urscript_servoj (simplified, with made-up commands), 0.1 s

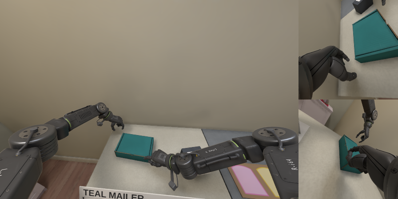R joints 77 50 -122 128 -5 -35 81, 391 -59 872, 17 20 -97, 62 74 26, 0, tips 27 66 79, 24 93 102, 5 34 54, -8 32 49, -18 32 46. L joints 80 26 -102 48 128 -58 -71, 625 159 896, -4 7 -100, -19 98 8, 26, tips 13 -12 104, 13 -66 106, 5 -36 63, -8 -34 55, -18 -33 50. Torso joints 763. Base. Camera 143 -9 1452, 83 -8 -56, -10 -100 0
right: servoj([1.3479, 0.8676, -2.1286, 2.2321, -0.0900, -0.6145, 1.4180])
right: rq_move(255)
right: set_thumb([0.027, 0.066, 0.079])
right: set_index([0.024, 0.093, 0.102])
right: set_middle([0.005, 0.034, 0.054])
right: set_ring([-0.008, 0.032, 0.049])
right: set_little([-0.018, 0.032, 0.046])
left: servoj([1.4040, 0.4540, -1.7854, 0.8299, 2.2255, -1.0180, -1.2381])
left: rq_move(172)
left: set_thumb([0.013, -0.012, 0.104])
left: set_index([0.013, -0.066, 0.106])
left: set_middle([0.005, -0.036, 0.063])
left: set_ring([-0.008, -0.034, 0.055])
left: set_little([-0.018, -0.033, 0.050])
set_torso([0.763])
set_base([0.000, 0.000, 0.0000])

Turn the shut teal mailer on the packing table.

right: servoj([1.3485, 0.8687, -2.1289, 2.2318, -0.0904, -0.6118, 1.4175])
right: set_index([0.025, 0.092, 0.102])
right: set_middle([0.005, 0.034, 0.053])
right: set_ring([-0.008, 0.032, 0.050])
left: servoj([1.4031, 0.4408, -1.7824, 0.8001, 2.2175, -1.0284, -1.2707])
left: rq_move(173)
left: set_little([-0.018, -0.033, 0.049])
